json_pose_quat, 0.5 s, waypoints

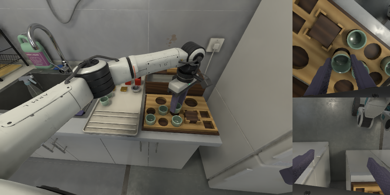R 270 -320 1000, 0 0 -100, 0 100 0, 128. L 533 -37 866, 1 1 -100, -81 58 0, 45. Base. Camera 150 19 1272, 70 17 -69, 23 -97 0
{"right": {"position": [0.270, -0.320, 1.000], "rotation": [0.000, 0.001, 1.000, 0.000], "gripper": 0.128}, "left": {"position": [0.533, -0.037, 0.866], "rotation": [0.007, -0.458, 0.889, 0.001], "gripper": 0.045}, "base": [0.000, 0.000, 0.000]}

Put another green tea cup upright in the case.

{"left": {"position": [0.531, -0.037, 0.843], "gripper": 0.035}}
